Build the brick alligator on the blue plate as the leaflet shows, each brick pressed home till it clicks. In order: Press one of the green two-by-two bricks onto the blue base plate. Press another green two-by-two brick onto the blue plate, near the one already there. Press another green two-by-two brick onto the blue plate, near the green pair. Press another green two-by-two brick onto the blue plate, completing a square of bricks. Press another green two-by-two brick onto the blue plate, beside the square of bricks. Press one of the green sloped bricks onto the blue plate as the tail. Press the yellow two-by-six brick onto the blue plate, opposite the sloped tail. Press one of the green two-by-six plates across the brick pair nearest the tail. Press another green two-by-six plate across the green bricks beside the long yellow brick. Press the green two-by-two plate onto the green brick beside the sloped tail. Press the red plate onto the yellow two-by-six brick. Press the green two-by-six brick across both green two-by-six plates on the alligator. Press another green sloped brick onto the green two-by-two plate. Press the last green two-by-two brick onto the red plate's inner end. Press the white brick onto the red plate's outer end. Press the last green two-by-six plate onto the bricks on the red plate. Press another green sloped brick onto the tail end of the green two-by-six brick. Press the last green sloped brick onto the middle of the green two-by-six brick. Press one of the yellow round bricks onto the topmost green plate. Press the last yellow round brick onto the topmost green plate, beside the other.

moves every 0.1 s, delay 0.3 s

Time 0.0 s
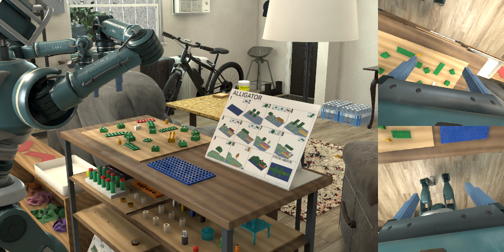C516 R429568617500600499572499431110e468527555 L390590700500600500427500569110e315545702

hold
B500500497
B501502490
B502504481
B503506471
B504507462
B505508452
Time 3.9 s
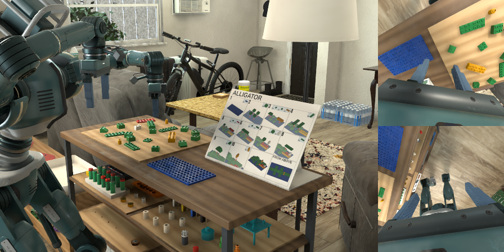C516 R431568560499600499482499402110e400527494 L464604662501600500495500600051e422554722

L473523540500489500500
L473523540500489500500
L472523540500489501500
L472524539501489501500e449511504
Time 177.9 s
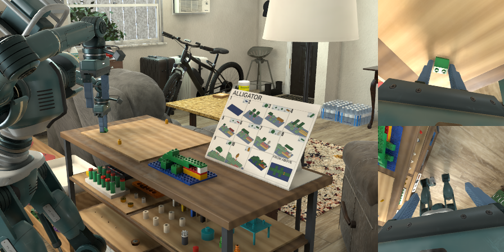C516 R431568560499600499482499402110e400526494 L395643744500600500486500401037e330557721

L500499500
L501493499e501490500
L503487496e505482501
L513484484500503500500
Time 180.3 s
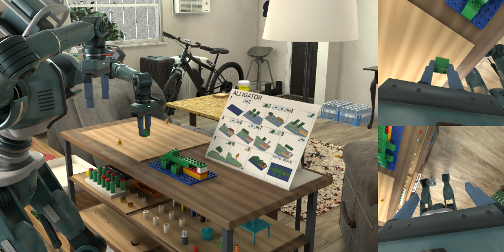C516 R431568560500600499482499402110e400526494 L455624665499600500441500420030e417565726

L533494456499508500500
L532494457500508500500
L532495457500508499500
L532499459500507499500
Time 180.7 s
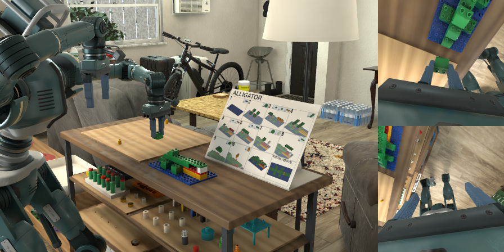C516 R431568560500600499482499402110e400526494 L468622648500600500433500426030e432566714

L528504464500506499500
L518510477499504499500e512502474
L509513489499502499500e505502488
L504509497
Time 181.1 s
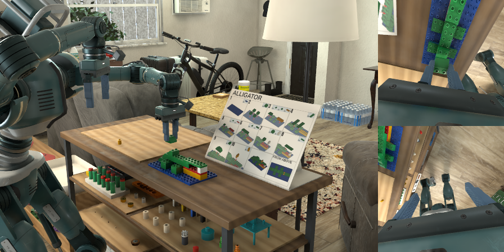C516 R431568560500600499482499402110e400526494 L483620628499600501424500435030e448567691

hold
L500500501500500500500
hold
hold
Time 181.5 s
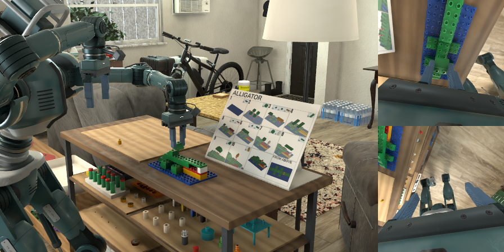C516 R431568560500600499482499402110e400526494 L487624623500600500422500437030e449568688

L500500500
L500503500
L501508500
L501512500
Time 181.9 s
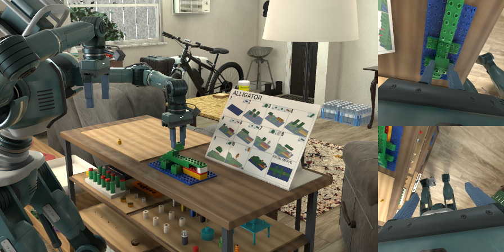C516 R431568560500600499482499402110e400526494 L487624623500600500422500437030e449568688

L501513500
L500511500
L499507501
L499505501
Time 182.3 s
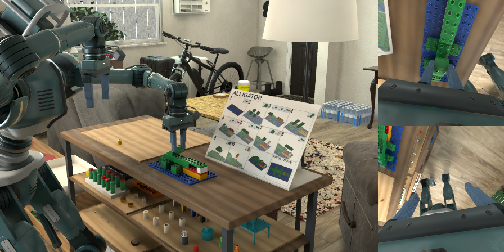C516 R431568560499600499482499402110e400526494 L488628623500600500422500437030e449569688

L499504501
L500503500
hold
hold
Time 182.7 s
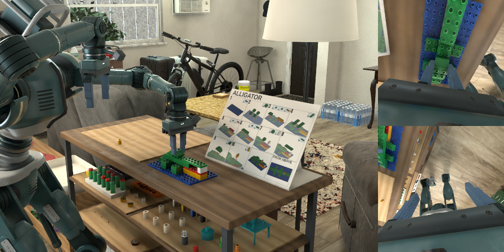C516 R431568560500600499482499402110e400526494 L487631623500600500422500437030e449571688

L500505500
L500508500
L500511500
L500514500
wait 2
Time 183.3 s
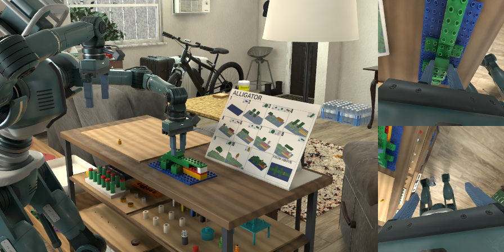C516 R430568560500600499482499402110e400526494 L487632623501600500422500437030e449571688

L500508500
L500505500
L500504500
hold
hold
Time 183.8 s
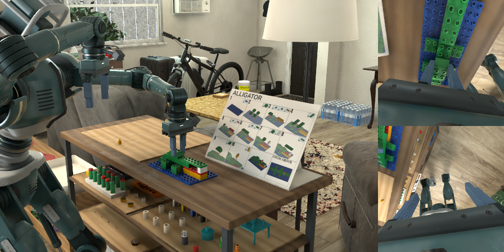C516 R430568560500600499482499402110e400526494 L487632623501600500422500437030e449571688

L500502500500500501505
L500501500500500501510
L500500500500500500509
L500498500
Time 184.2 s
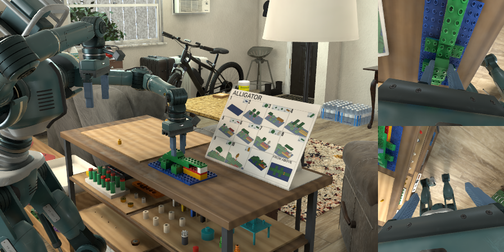C516 R430568560500600499482499402110e400526494 L487632623500600500422500437030e449571688

L500492500500500500500
L499486501
L494478509500498500500
L487474519500495500491
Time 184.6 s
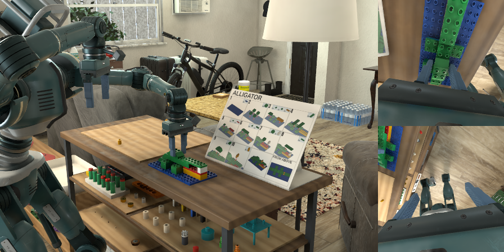C516 R431568560500600499482499402110e400526494 L487631623500600500422500437039e449571688

L478482531500493500500
L473494539500491500500
L470503544500490501500
L469506544500490501500
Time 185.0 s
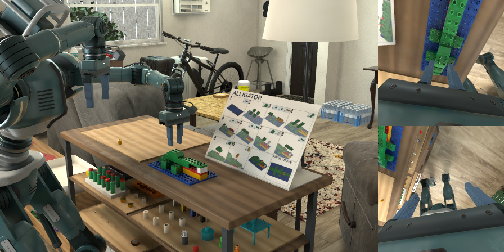C516 R431568560500600499482499402110e400526494 L483622629501600500425500434030e447568693

L468507544500490501500
L467507542501490501500
L466507541501490500500
L465507541500490500500
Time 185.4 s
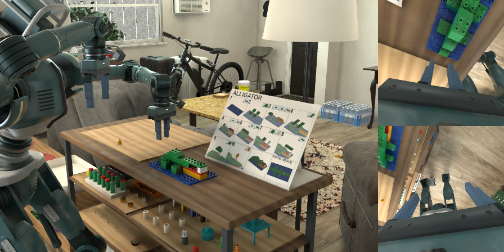C516 R431568560499600499482499402110e400526494 L470623647501600500436500423030e435567711

L463507540500490501500
L462506538500490501500
L461506537500490501500
L461506536500490500500
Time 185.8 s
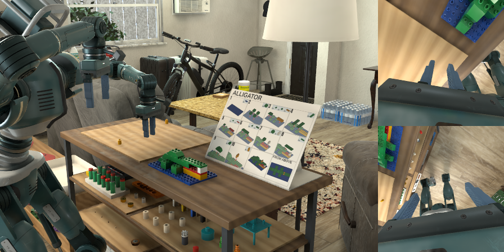C516 R431568560499600499482499402110e400526494 L455626665501600500448500415030e416566727

L459507536501490500500e438489513
L460507534501490501500
L463510532500490500500
L467513528500492500500
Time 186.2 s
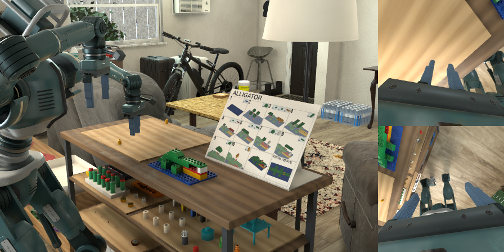C516 R431568560499600499482499402110e400526494 L438629681500600500462500408030e391562736

L478514519500495500500
L489512509500497501500
L496508504
hold
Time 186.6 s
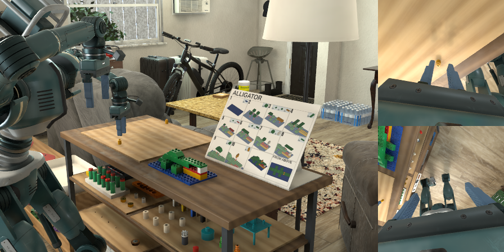C516 R430568560500600499482499402110e400526494 L423634694501600500475500403030e364555736

hold
hold
L500506499
L499513498
L499515499
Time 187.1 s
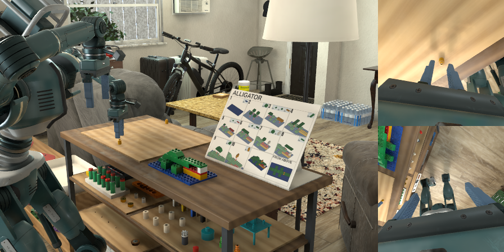C516 R431568560500600499482499402110e400526494 L422636695500600500476500403030e363555736

L499512500500500500491
L500508500
L500505500
hold
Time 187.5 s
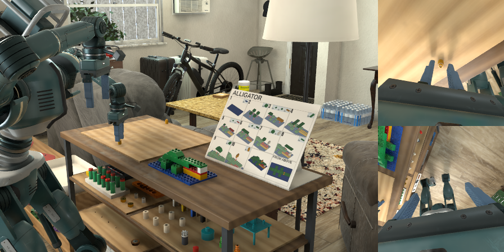C516 R431568560500600499482499402110e400526494 L421640695500600500476500403030e366555736

hold
L500500500500500500478
hold
hold
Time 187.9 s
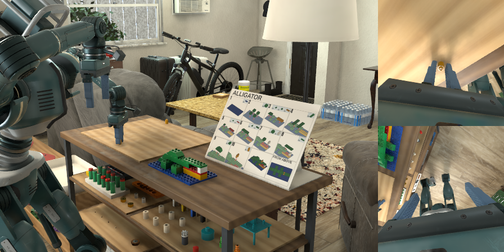C516 R431568560500600499482499402110e400526494 L421643695500600500476500403021e367555736

hold
L500499499
L501494499
L504487497500499500500
L514482488500496500500e511508502
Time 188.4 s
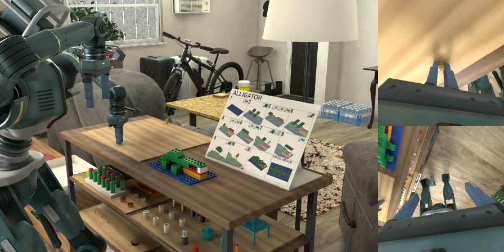C516 R431568560500600499482499402110e400526494 L421643695500600500476500403014e367555736

L525481478500493500500e530515503
L534484471500490500500
L538487467500488500500
L539489465500488500500
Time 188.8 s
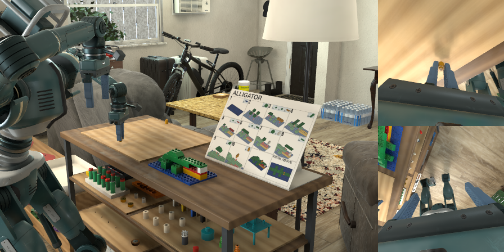C516 R430568560500600499482499402110e400526494 L424638693500600500479500402014e369556737

L539489465500488499500
L539489465500488499500
L538490465500489500500
L538490464500489500500
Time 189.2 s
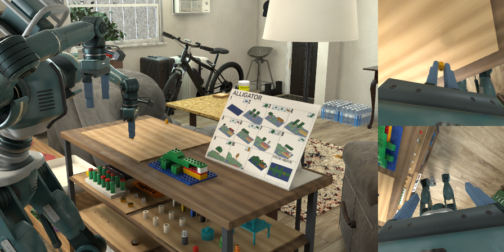C516 R431568560500600499482499402110e400526494 L441631677500600500497500400014e398564734

L537489463500488499500e547500473
L537489462500488499500
L535489462500489500500
L534490462500489500500
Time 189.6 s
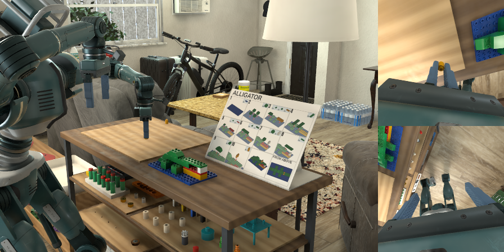C516 R431568560500600499482499402110e400526494 L456627664499600500512500401014e415566727

L534489461500488499500
L532489460500488499500
L531490459500488499500
L532490458499488499500
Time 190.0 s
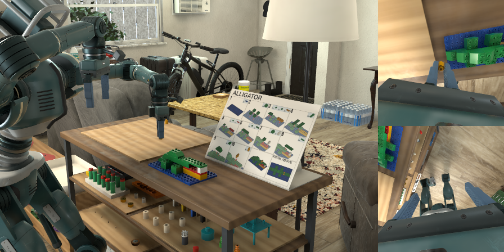C516 R431568560500600499482499402110e400527494 L471622647499600500529501404014e434566713

L531490459499489499500
L531494459500489500500
L530501460500489500500
L525515467500490499500
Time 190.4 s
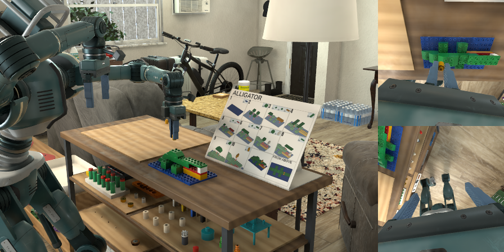C516 R431568560500600499482499402110e400527494 L485618630500600500546500411014e446565694

L518527478500493499500
L510527489500497499500
L504520496500499499500
L501510500
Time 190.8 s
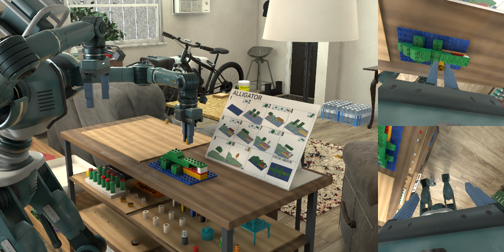C516 R431568560500600499482499402110e400527494 L498618613499600500560501420014e453565674

hold
hold
hold
L500504501
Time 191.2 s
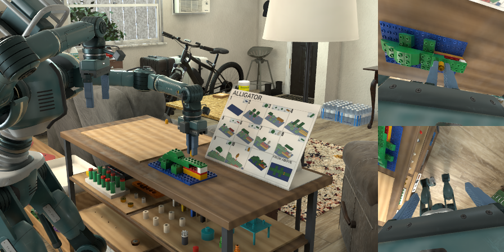C516 R431568560500600499482499402110e400527494 L500627610500600500563500422014e454569669

L500507501
L500507501
L500504500
L500502500
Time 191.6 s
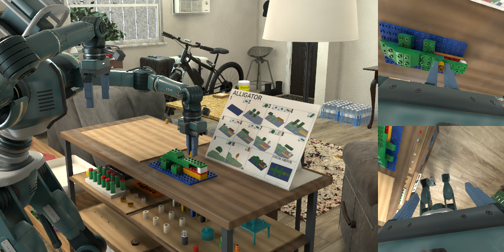C516 R431568560500600499482499402110e400527494 L500628610500600500563500422014e454569669

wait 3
L501501499
L500501499
L499501500
hold
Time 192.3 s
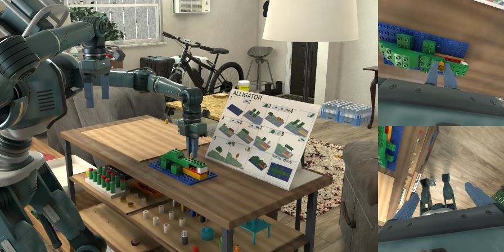C516 R431568560500600499482499402110e400527494 L500629610500600500563500422014e454570669

L500501501
L501503501
L501506501
L500508500
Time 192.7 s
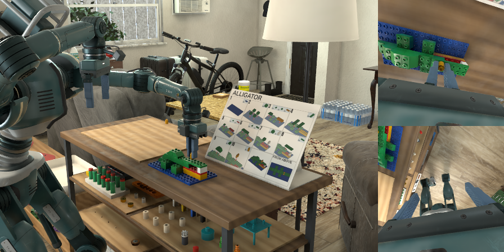C516 R431568560500600499482499402110e400527494 L500630610500600500563500422014e454570669

L500508500
hold
hold
L500506500
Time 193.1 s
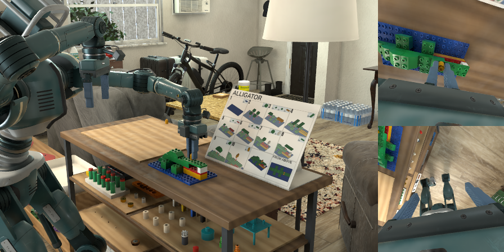C516 R430568560500600499482499402110e400527494 L500630610500600500563500422014e454571669

L500504500
L500503500
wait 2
L500502500500500500505
L500501500500500500510
L500501500500500500509
L500498500
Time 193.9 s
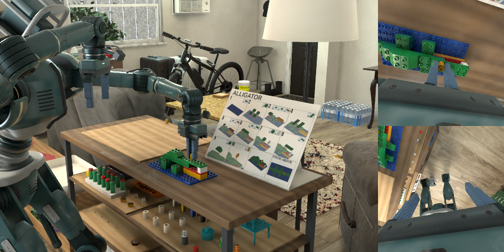C516 R431568560500600499482499402110e400527494 L500630610500600500563500422014e454571669

L500492500
L499484502
L496476511500499500500
L493472524500498500507
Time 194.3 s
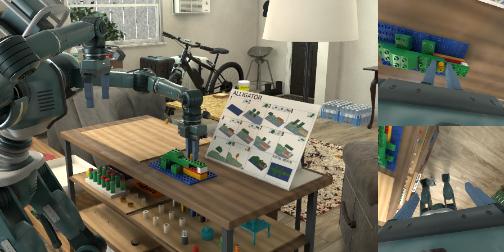C516 R431568560500600499482499402110e400527494 L500631610500600500563500422023e454571669

L488482538500497500500
L484494549500497500500
L483503553500497501500e481497551
L483505554500497501500
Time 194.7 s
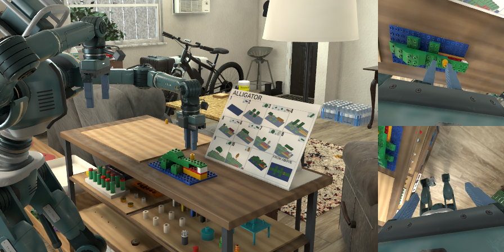C516 R431568560500600499482499402110e400527494 L498620617501600500564500423029e452566681

L483505553500497501500
L483506553500496501500
L483506553500496500500
L482506554501496500500
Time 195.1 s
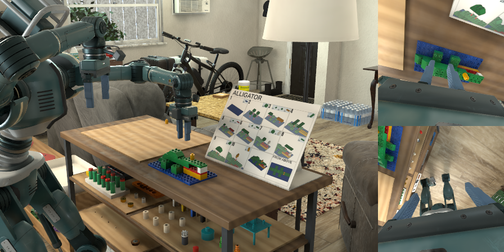C516 R431568560499600499482499402110e400527494 L492621637500600500567499426030e445565697

L482505553501497500500
L483506554500497501500
L483506554500496501500
L483505553500496500500
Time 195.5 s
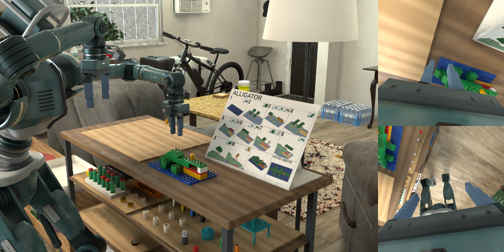C516 R431568560499600499482499402110e400527494 L484623660501600500571499430030e431566715

L483505554500497500500
L482505554501497500500
L483506553501496500500
L482506553500496501500
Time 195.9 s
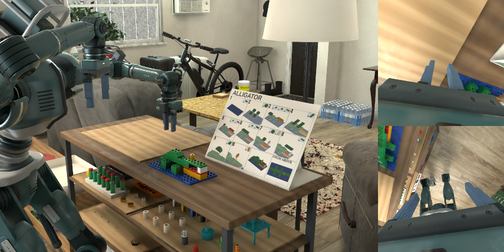C516 R431568560499600499482499402110e400527494 L477626683500600500575499434030e415565727

L483505552500497501500
L483505553500496500500
L483505553500496500500
L482505554501496500500
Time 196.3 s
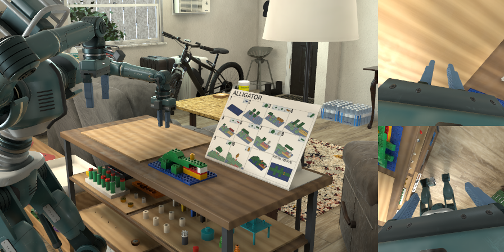C516 R431568560499600499482499402110e400527494 L468628710500600500579500438030e396563735

L482506554501497500500
L483507552500497500500
L484509550500496500500
L486512544e494502501
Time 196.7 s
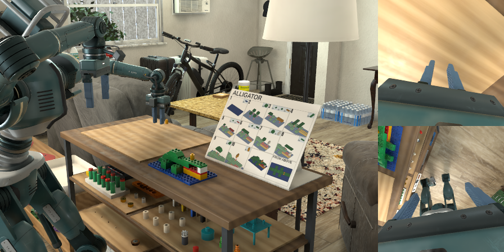C516 R431568560500600499482499402110e400527494 L462630730500600500582500442030e388561737

L491514529500498500500
L495513516
L498508506
L499503501501500500500
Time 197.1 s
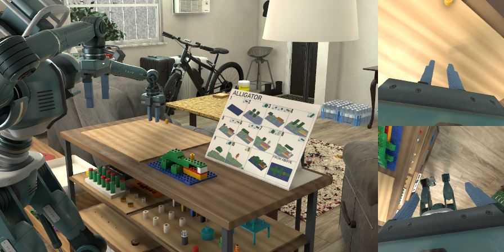C516 R431568560500600499482499402110e400527494 L455635751500600500584500446030e383560737

hold
hold
B499500499
B495504489
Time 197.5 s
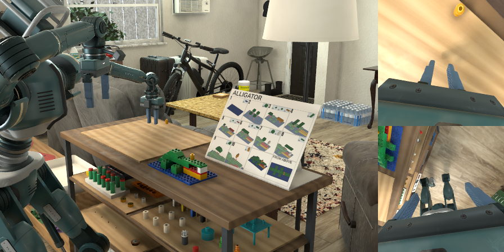C516 R431568560500600499482499402110e400527494 L453638755500600500585500447030e384561737

B488511472
B480517455
L500500501 B475521445
B475521444
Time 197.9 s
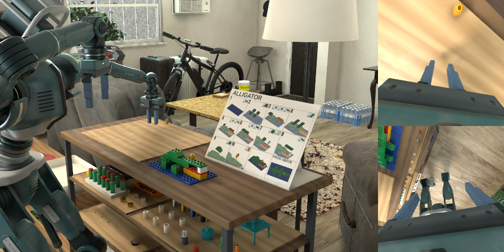C516 R430568560499600499480499402110e398527494 L454638755500600500584500446030e384561737

B479518452
B486512468
B494505487
hold
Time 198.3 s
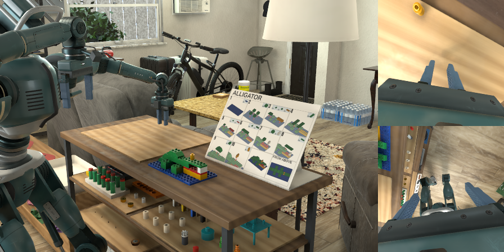C516 R412568560500600499464499407110e368527500 L470638747500600500574500433030e399561742

hold
hold
hold
L500500501
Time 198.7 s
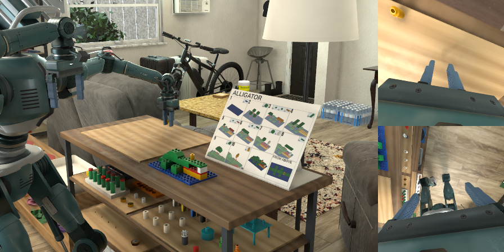C516 R408568560499600500461499408110e364527501 L473638745500600500571500430030e401561742

L500497505
L499495511
L497493523
L496492534
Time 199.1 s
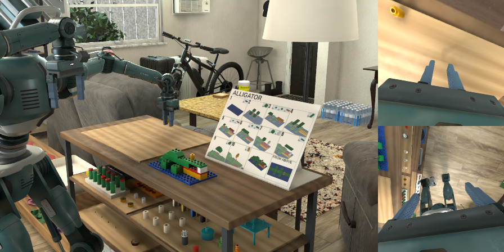C516 R408568560499600499461499408110e364527501 L473638745500600500571500430030e401561742

L495491543
L495492546
L496497544
L497502538
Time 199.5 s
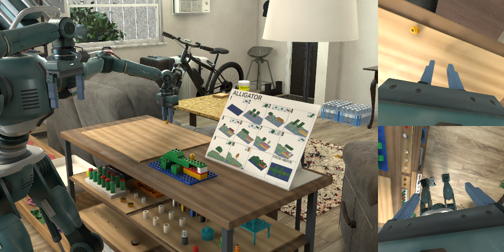C516 R408568560499600500461499408110e364527501 L472635757500600500571500430030e400561743

L497506526
L498508513
L500506505
hold
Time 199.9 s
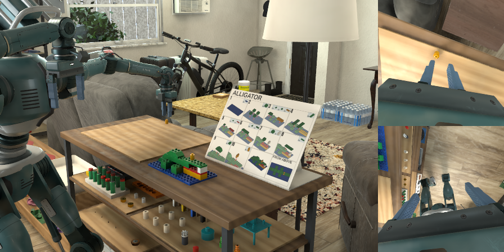C516 R408568560499600499461499408110e364527501 L470634774500600500571500430030e404562741

L500501500
hold
L499501501
L499506502
